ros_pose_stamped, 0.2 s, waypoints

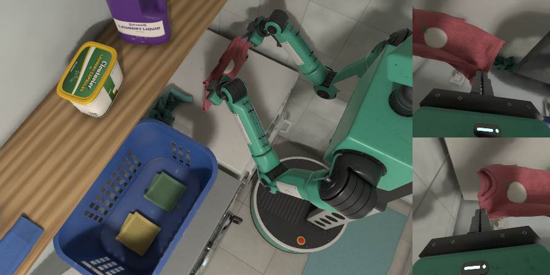R 617 -291 241, 57 -2 -82, -15 98 -13, 2. L 623 2 242, 58 -22 -78, 8 97 -21, 3. Base. Camera 293 577 1403, 19 -31 -93, -87 -49 -2
right_pose: {position: {x: 0.6165, y: -0.2913, z: 0.2414}, orientation: {x: -0.089, y: 0.950, z: -0.040, w: 0.298}}
right_gripper: {position: 0.0022}
left_pose: {position: {x: 0.6226, y: 0.0019, z: 0.2424}, orientation: {x: 0.006, y: 0.945, z: -0.115, w: 0.308}}
left_gripper: {position: 0.0033}
base: {forward: 0.0000, left: 0.0000, turn_left: 0.000}

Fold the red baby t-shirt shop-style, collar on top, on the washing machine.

right_pose: {position: {x: 0.6023, y: -0.2905, z: 0.2299}, orientation: {x: -0.089, y: 0.952, z: -0.039, w: 0.291}}
right_gripper: {position: 0.0000}
left_pose: {position: {x: 0.6079, y: 0.0028, z: 0.2302}, orientation: {x: 0.007, y: 0.946, z: -0.121, w: 0.300}}
left_gripper: {position: 0.0000}
base: {forward: 0.0000, left: -0.0002, turn_left: 0.000}
